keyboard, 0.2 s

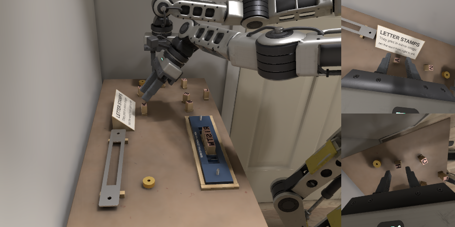R -22 401 955, 0 100 0, 100 0 -1, 40. L -62 396 775, -61 79 -12, -18 0 98, 40. Base. Camera 468, 1 51 86, 100 -2 0

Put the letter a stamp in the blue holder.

L> f9 w1
